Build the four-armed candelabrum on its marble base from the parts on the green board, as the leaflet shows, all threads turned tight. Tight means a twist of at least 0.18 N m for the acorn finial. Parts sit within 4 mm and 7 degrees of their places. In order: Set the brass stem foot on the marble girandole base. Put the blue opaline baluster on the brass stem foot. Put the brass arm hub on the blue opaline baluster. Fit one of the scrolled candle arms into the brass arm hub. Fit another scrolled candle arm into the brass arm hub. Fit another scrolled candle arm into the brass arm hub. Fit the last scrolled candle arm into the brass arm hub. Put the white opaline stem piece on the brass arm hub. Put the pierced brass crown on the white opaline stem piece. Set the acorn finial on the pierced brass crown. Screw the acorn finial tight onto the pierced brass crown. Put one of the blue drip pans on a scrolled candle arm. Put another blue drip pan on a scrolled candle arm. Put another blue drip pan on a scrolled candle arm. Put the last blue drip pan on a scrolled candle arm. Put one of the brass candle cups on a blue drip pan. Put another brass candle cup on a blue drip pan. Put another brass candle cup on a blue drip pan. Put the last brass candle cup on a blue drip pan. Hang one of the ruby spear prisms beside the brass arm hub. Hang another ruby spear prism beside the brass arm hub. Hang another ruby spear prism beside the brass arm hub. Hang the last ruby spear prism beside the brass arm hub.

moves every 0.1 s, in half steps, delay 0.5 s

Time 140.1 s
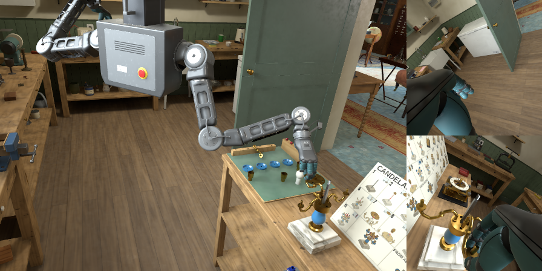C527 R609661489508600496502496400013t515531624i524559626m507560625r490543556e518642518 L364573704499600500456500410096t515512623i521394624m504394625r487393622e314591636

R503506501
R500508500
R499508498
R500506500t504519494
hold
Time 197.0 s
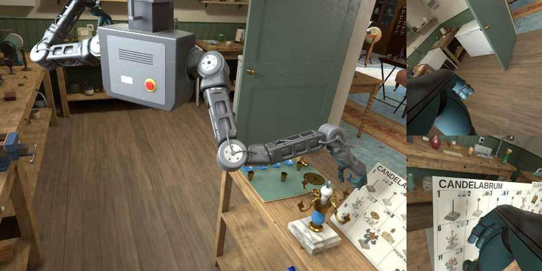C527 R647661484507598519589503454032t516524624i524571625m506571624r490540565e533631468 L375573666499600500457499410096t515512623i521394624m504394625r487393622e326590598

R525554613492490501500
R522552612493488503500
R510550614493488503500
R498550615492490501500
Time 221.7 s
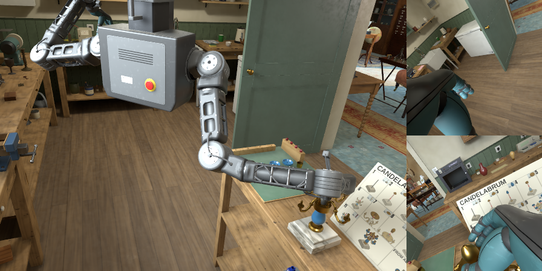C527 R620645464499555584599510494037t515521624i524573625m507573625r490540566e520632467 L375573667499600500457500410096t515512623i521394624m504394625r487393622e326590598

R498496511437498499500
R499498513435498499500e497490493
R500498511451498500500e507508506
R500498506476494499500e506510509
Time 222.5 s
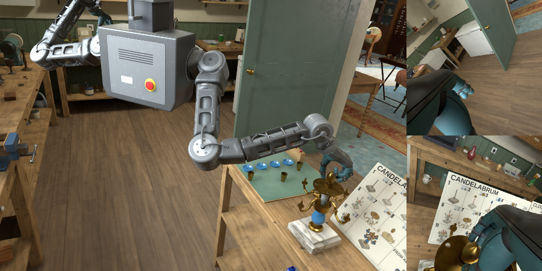C527 R620644465499600507599501490037t515521624i524573625m507573625r490540566e511623458 L375573666499600500457500410096t515512623i521394624m504394625r487393622e326590598

R500500496502400499500e545492493
R503498497502394499500
R502498499502394499500e580492501
R501498497499394498500e589484502
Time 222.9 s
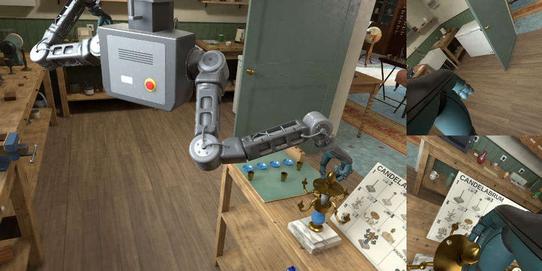C527 R620644465499600500600501507037t515521624i524573625m507573625r490540566e511623458 L375573667499600500457500410096t515512623i521394624m504394625r487393622e326590598

R503500501502392499500
R502500499500392500500e586440484
R502500499500404500500
R500500500498422501500
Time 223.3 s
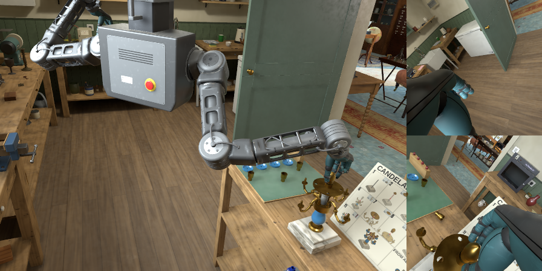C527 R620644465499600500571501570037t515521624i524573625m507573625r490540566e519620456 L375573667499600500457500410096t515512623i521394624m504394625r487393622e326590598

R500500500500448500500
hold
hold
R498500501498500501500
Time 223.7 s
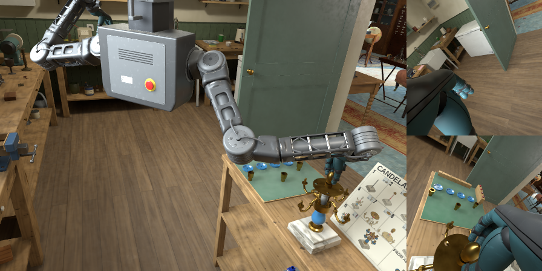C527 R620644464500600501503499600037t515521624i524573625m507573625r490540566e537613455 L375574666499600500457499410096t515512623i521394624m504394625r487393622e326590598

hold
R500500500500502500500t500505500i500496500m500495500
R500500500500506500500
R500500500500518500500t500505500i500496500m500495500
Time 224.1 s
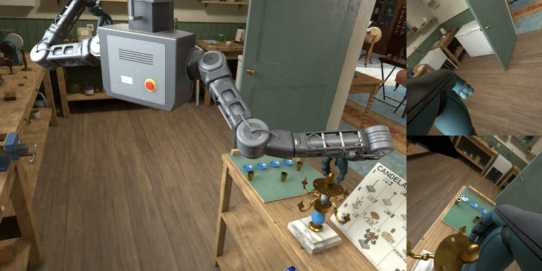C527 R620644464500600501473499596037t515521624i524573625m507573625r490540566e546607455 L375573667499600500457500410096t515512623i521394624m504394625r487393622e326590598

R500500500500534500500t500504500i500496500m500495500
R500502500500556500500t500504500i500496500m500495500
R500502500500582500500t500504500i499500500m499500500
R497502499500600500500t500504500i500501500m500501499e415542501
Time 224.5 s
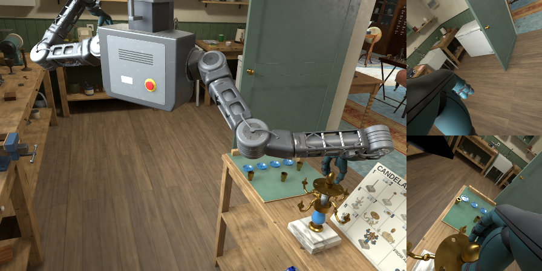C527 R620644464499600501474499596032t515523624i524571625m507570625r490540566e545607455 L375573667499600500457500410096t515512623i521394624m504394625r487393622e326590598

R497502499500606500500t500504499i499497499m500497499
R498500501499606498500t501512496i499490498m500490497r500501498
R499500503499606498500t502520492i498486496m499486495r500500497
R499500503500604500500t503523491i498486496m499488495r500500497
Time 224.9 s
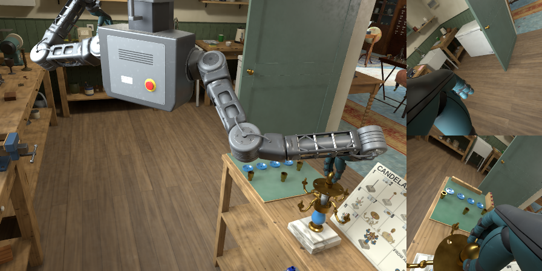C527 R620644465499600500503500600024t515528624i524567625m507566626r490540566e540610455 L375573667499600500457500410096t515512623i521394624m504394625r487393622e326590598

R501500502502604499500r500500497e453538529
R501498502502606499500t504523492r500500497
R501498502500606500500m500489496r500500497
R503500501500606500500r500501497e512538536
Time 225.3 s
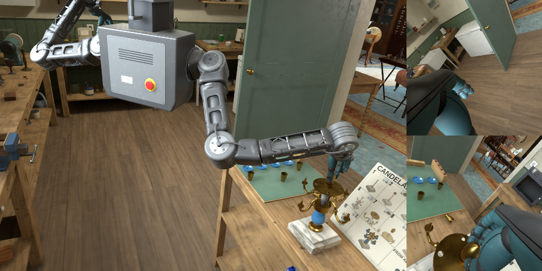C527 R620644465499600500571501570020t514530624i524566625m506565625r490540565e523619456 L375573667499600500457500410096t515512623i521394624m504394625r487393622e326590598

R503500501500606500500
R503498501498606501500t504524491m500490496r500501497
R504498500498606501500
R504498499498596501500
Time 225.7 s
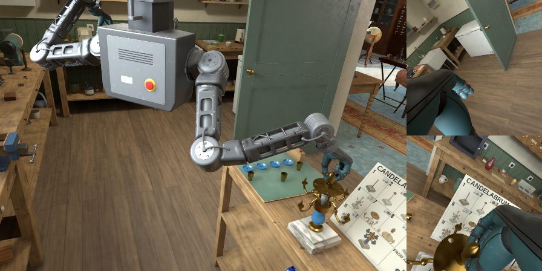C527 R620645465499600501600501503019t514531624i524565625m506564624r490540561e513626461 L375573667499600500457500410096t515512623i521394624m504394625r487393622e326590598

R504498499498578501500r500501499
R504498499499552503500
R504498499501526502500
Rt506525491r500501500
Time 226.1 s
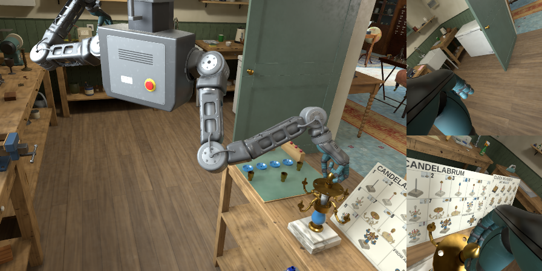C527 R620645465500600501575501433019t514530624i524565625m506563625r490541557e518634469 L375573667499600500457500410096t515512623i521394624m504394625r487393622e326590598

hold
hold
R502498499500500500500
hold
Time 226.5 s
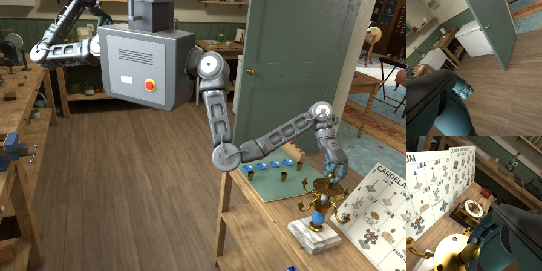C527 R620645465500600501535501406019t513530624i524564625m506563625r490542556e530637475 L375573667499600500457500410096t515512623i521394624m504394625r487393622e326590598

hold
hold
R504498499499494503500t504516495i499493498m500494498
R503498497499488503500t501503500i500499500m500499500
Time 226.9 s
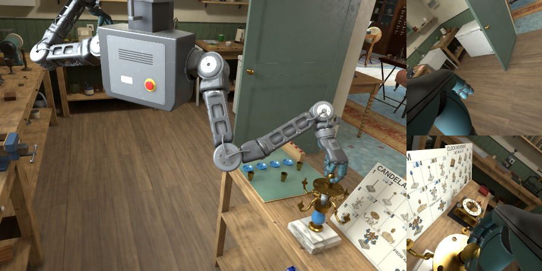C527 R620645465500600501533501406019t513530624i524564625m506563625r490543556e531637476 L375573667499600500457500410096t515512623i521394624m504394625r487393622e326590598

R503498497499472503500t500498500i500502500m500502500
R504498499501454502500t500497500i500504500m500504500
R502502499501428502500t500498499i500504500m500504500
R499502498500408500500i500501500e430480463
R497502499500396500500
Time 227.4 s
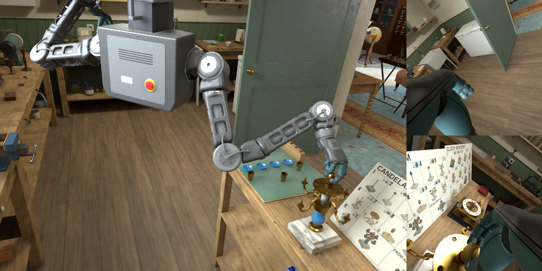C527 R620645465501600501534501406020t514529624i524565625m506563625r490543556e531637476 L375573667499600500457500410096t515512623i521394624m504394625r487393622e326590598

R497500499500392500500
R500500500502392499500r500499501
R499500498502394499500i500501500m500501500r500499505
R499500498502394499500r500497507
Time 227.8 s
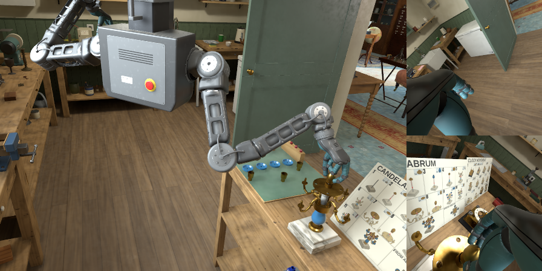C527 R620644465500600501561501421028t514525624i524568625m506567625r490543556e525636473 L375573667499600500457500410096t515512623i521394624m504394625r487393622e326590598

R499500498502392499500t501499500r500498507e526462466
R501500497502392499500r500499505
R502498499502392499500i500501500
R502498499502394499500
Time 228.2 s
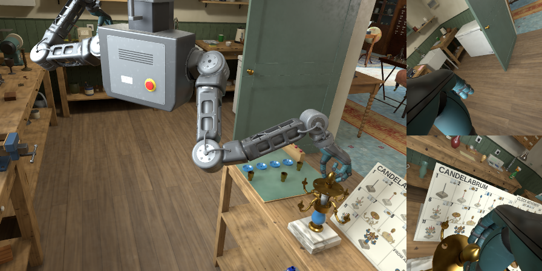C527 R620645465499600500599501483028t514525624i524568625m506568625r490543556e513630464 L375573667499600500457500410096t515512623i521394624m504394625r487393622e326590598

R502498499501394502500
R502500499501394502500
R502498499500398500500
R500500500500414500500
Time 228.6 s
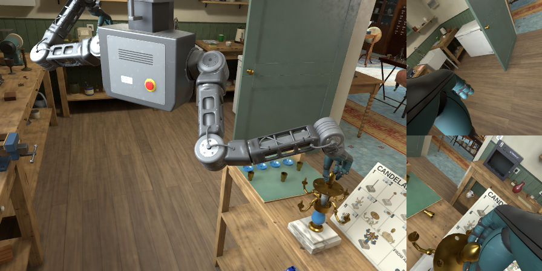C527 R620645465500600500583501556030t515524624i524569625m506569625r490540564e517622457 L375573667499600500457500410096t515512623i521394624m504394625r487393622e326590598

R500500500500434500500
R500500500500464500500
hold
R500502500498498501500
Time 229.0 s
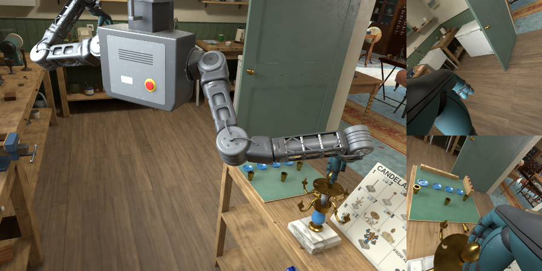C527 R620644464499600500521500598030t515524624i524570625m506569625r490540566e534612453 L375573667499600500457500410096t515512623i521394624m504394625r487393622e326590598

R500502500
hold
hold
hold
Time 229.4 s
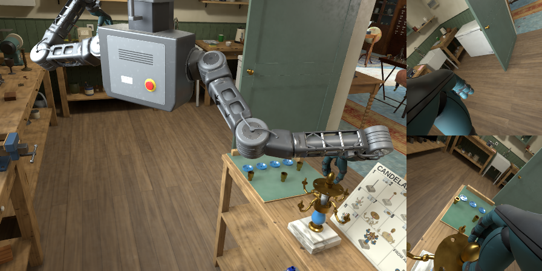C527 R621644465500600501474499596030t515524624i524570625m506569625r490540566e545606454 L375573667499600500457500410096t515512623i521394624m504394625r487393622e326590598

R500498500500504500500t500503500i500496500m500495500
R500498500500510500500
R500500500500526500500t500503501i500496500m500501500
R499500498500544500500t500502501i500501500m500501500
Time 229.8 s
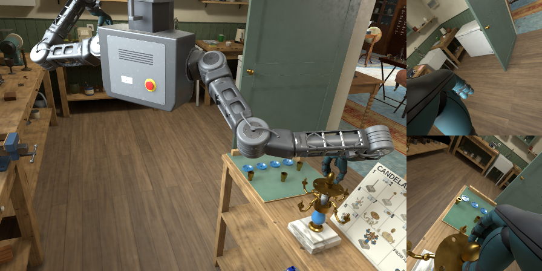C527 R620644465499600500472499596030t515524624i524570625m506569625r490540566e545606454 L375573667499600500457500410096t515512623i521394624m504394625r487393622e326590598

R499502498500570500500t500503500
R500502500500592500500t500505500
R498502501500604500500t500505500
R498500501499604498500e423566528
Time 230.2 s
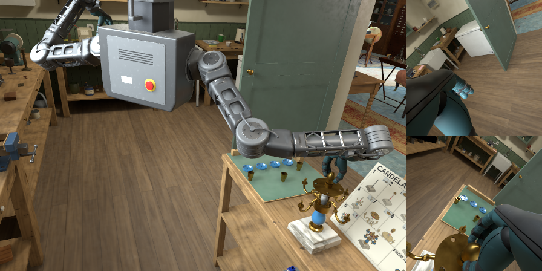C527 R620644465499600500476500597026t515526624i524567625m506567626r490540566e545606454 L375573667499600500457500410096t515512623i521394624m504394625r487393622e326590598

R501498502501604497500t501504499i499497500m500496499
R500500504502606499500t502513495i499492498m500492497r500500498e437554536
R499500503500606500500t504523491i498488497m499488495r500500497
R500500504500606500500t504524491i498488497
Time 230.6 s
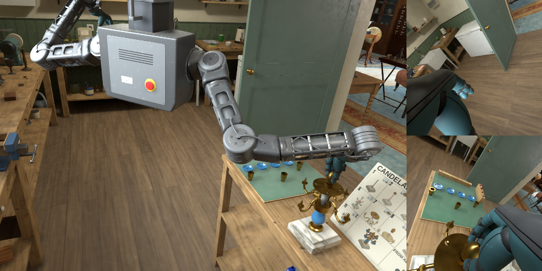C527 R620644464499600500522500598024t515529624i524569625m506569626r490540566e534613454 L375573667499600500457500410096t515512623i521394624m504394625r487393622e326590598

R501500504500604500500t505524491i498488497m499490497r500500497e480538538
R503500503500604500500m500491497r500500497
R503498503500606500500
R503500503500606500500t506525490m500493497r500501497
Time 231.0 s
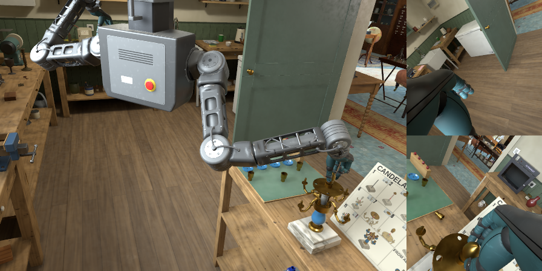C527 R620644464499600500583500556021t514531624i524568625m507566625r490540565e519624459 L375573666499600500457500410096t515512623i521394624m504394625r487393622e326590598

R505500502498606501500
R507498502498604501500
R506498500498588501500t506525491r500501498
R506498500498566501500
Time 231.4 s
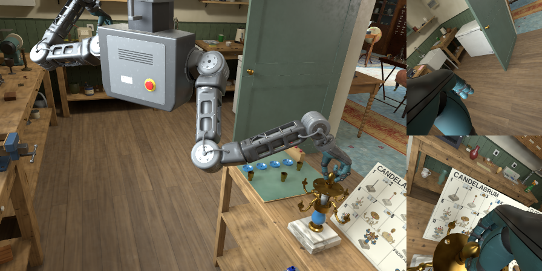C527 R620645465499600501599501484018t513531624i523566625m505563624r490541561e514632467 L375573667499600500457500410096t515512623i521394624m504394625r487393622e326590598

R506498498499538503500
hold
hold
R504498499498496501500t506520494i499492498m500495499r500501499
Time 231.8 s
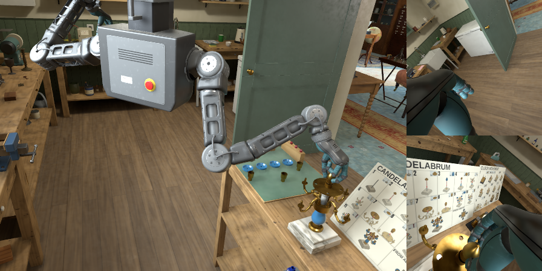C527 R619645465500600501561501421018t513531624i523566625m505562624r490541558e524638475 L374573667499600500457500410096t515512623i521394624m504394625r487393622e326590598

R504498499498488501500t502507498i500497499m500498499r500501500e491494488
R502498499501474502500t500499500i500501500m500501500r500499500
R502500499501456502500t500497500i500503500m500503500r500499501
R502500499501428502500t500496500i500504500m500505500
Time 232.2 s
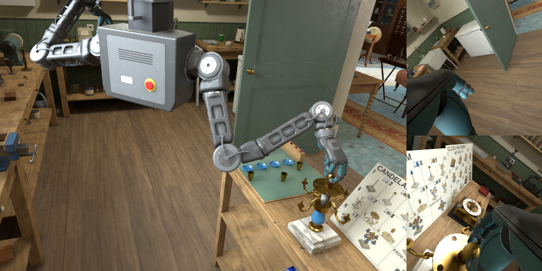C527 R619645465500600501533501406018t512531624i523565625m505563624r490542557e532639479 L374573667499600500457500410096t515512623i521394624m504394625r487393622e326590598

R500500500500406500500m500503500e433482460
R497502499500396500500i500499500
R497500499500394500500t501498500i500499500r500499502
R499500498500392500500t502499500m501501500r500499505
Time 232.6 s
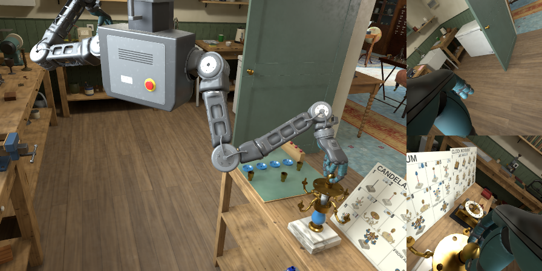C527 R619645465500600501541501409021t512529624i524566625m505563624r490543556e529639478 L375573667499600500457500410096t515512623i521394624m504394625r487393622e326590598

R499500498500392500500t502499500m501501501r500499505
R499502498502394499500m501501501r500499505
R501500497502394499500r500499504
R501500497502392499500e546462469
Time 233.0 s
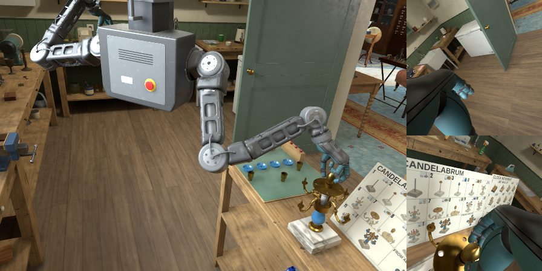C527 R620645465499600501585501448028t512526624i524570625m505567624r490542557e518636471 L375573666499600500457500410096t515512623i521394624m504394625r487393622e326591598

R501500497502392499500
R502500499503394501500
R502498499500394500500
R502498499500394500500
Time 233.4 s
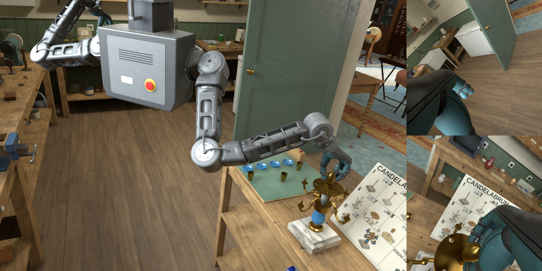C527 R620645465499600500598501521029t514524624i524569625m506569625r490541563e514628462 L375573666499600500457500410096t515512623i521394624m504394625r487393622e326590598

R500500500500398500500
R500500500500414500500
R500500500500434500500t501500500r500500501
R500500500498464501500m500501500
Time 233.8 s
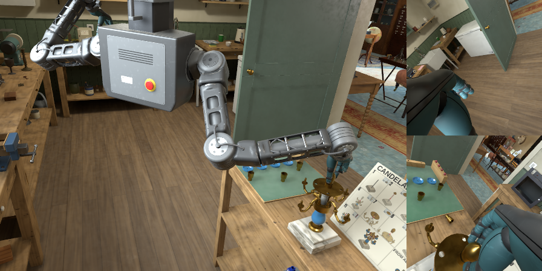C527 R620645465499600501556500583030t514524624i524569625m506569625r490540565e525619456 L375573667499600500457500410096t515512623i521394624m504394625r487393622e326590598

R502500499498486501500
hold
hold
R500500500500506500500t500504500i500496500m500495500
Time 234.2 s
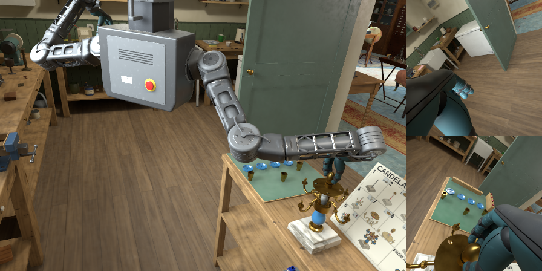C527 R620644465500600501489499599030t514524624i524569625m506569625r490540565e541609454 L375573667499600500457500410096t515512623i521394624m504394625r487393622e326590598

R500500500500512500500
R500500500500526500500t500504500i500495500m500495500
R499500498500544500500t500504500i500501500m500501499
R497500499500570500500t500504500i500501500
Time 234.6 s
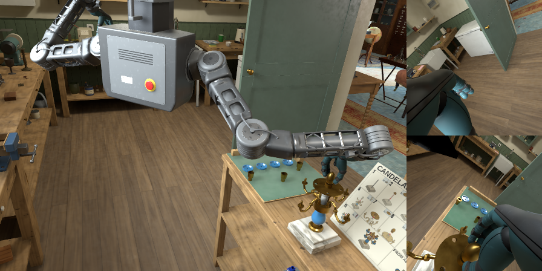C527 R620644465499600500472499596030t515524624i524569625m506570625r490540566e545607455 L375573667499600500457500410096t515512623i521394624m504394625r487393622e326590598

R498502501500592500500t500503499i499497499m500496498
R498502501500602500500t502511497i499490498m500489498r500501498
R498500501500604500500t503520493i498486496m499485496r500500497
R500500500500606500500t503523491i498486496m499486495r500500497
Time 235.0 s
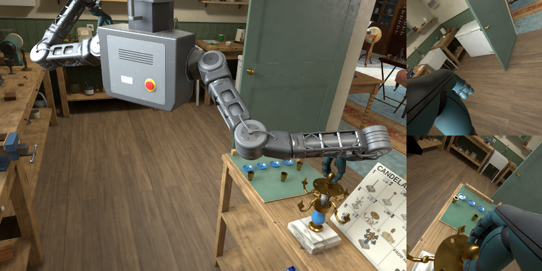C527 R620644465499600500481499598023t515528624i524566625m506566626r490540566e543608455 L375573667499600500457500410096t515512623i521394624m504394625r487393622e326590598

R498500501500606500500t503524491r500500497
R498500501499606498500r500500497
R500500500500606500500m500487495r500500497
R500500500500606500500r500500497e479536534
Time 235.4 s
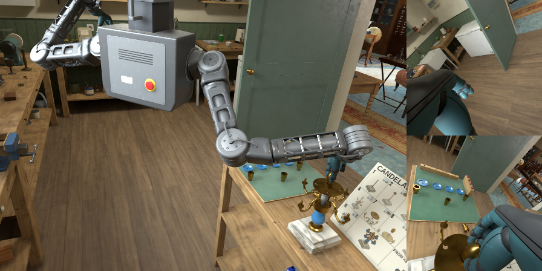C527 R620645465499600500540500592021t515530624i524565625m507566625r490540566e530617455 L375573667499600500457500410096t515512623i521394624m504394625r487393622e326590598

R500500500500606500500
R500500500500606500500r500501497
R500502500500606500500
R500500500498606501500
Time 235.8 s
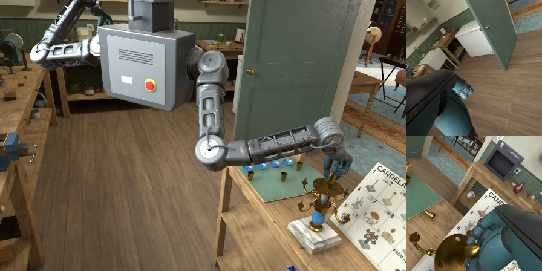C527 R620645465499600500592501539019t515531624i524564625m506565625r490540561e515625460 L375573667499600500457500410096t515512623i521394624m504394625r487393622e326590598

R499500498499602503500r500501499
R501500497499588503500
R499500498498566501500
R499500498498536501500e531500509
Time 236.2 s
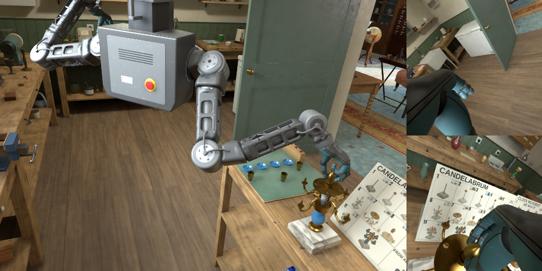C527 R620645465500600501594501465019t515531624i524564625m506565625r490541558e514632467 L375573667499600500457500410096t515512623i521394624m504394625r487393622e326590598

R499500498500514500500
hold
hold
R499500498501494502500t502518494i498490497m499491497r500501500
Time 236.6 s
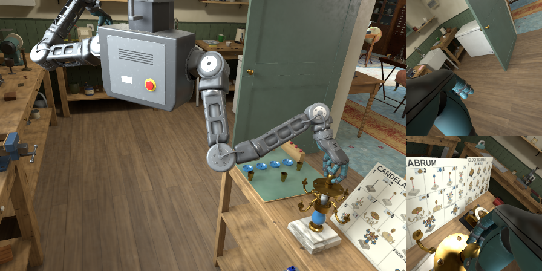C527 R620645466500600501549501413019t515530624i524564625m506564625r490542556e527637475 L375573667499600500457500410096t515512623i521394624m504394625r487393622e326590598

R499500498501488502500t501506498i499497499m500497499
R499500498500474500500t500499500i500501500m500501500r500499500
R497500499500456500500t499497500i500503500m501504500r500499500
R497500499500428500500t499497500i500504500m500505500e443486469
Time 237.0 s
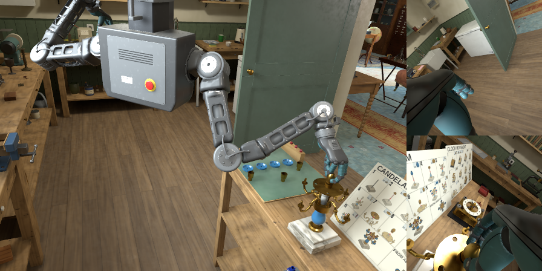C527 R620645466501600501533500406019t515530624i524564625m506564625r490542556e531638476 L375573667499600500457500410096t515512623i521394624m504394625r487393622e326590598

R500500500500406500500i500503500
R499500498500396500500
R500498500502394499500t500499500i500501500r500499504
R500498500501394497500r500499505
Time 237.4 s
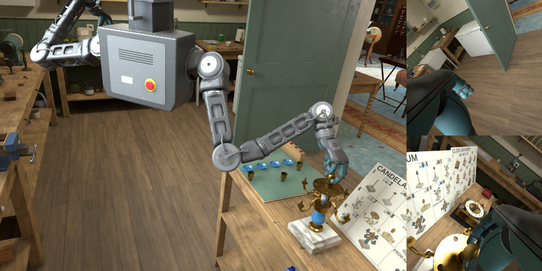C527 R620645465500600501541501409022t516528624i524565625m506565625r490543556e529638475 L375573667499600500457500410096t515512623i521394624m504394625r487393622e326590598

R500498500501392497500r500498506
R499500498502392499500i499500500r500499506
R501498497504394499500
R502498499504394499500
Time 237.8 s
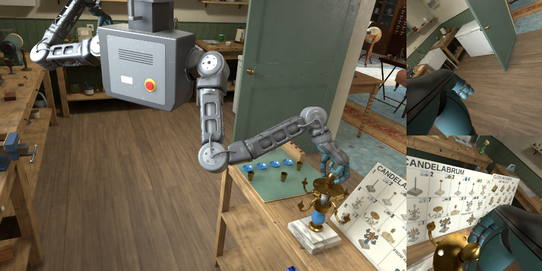C527 R620645465499600500585501448029t515525624i524569625m506569625r490542556e517634469 L375573667499600500457500410096t515512623i521394624m504394625r487393622e326590598

R502498499502394499500
R504498499502394499500
R504498499502394499500r500500501
R502500499502394499500
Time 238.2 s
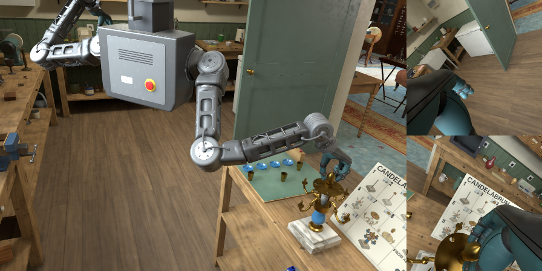C527 R619645465498600499598502521029t515525624i524569625m506569625r490540563e513625460 L375573667499600500457500410096t515512623i521394624m504394625r487393622e326590598

R500500500500398500500
R500500500500414500500
R502498499500434500500
R500500500500464500500
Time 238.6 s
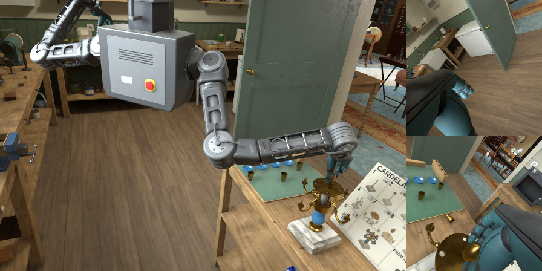C527 R620645465499600500556500583030t515525624i523569625m506570625r490540565e524617454 L375573667499600500457500410096t515512623i521394624m504394625r487393622e326590598

R500500500498486501500
hold
hold
R502500499500506500500t500504500i500495500m500495500
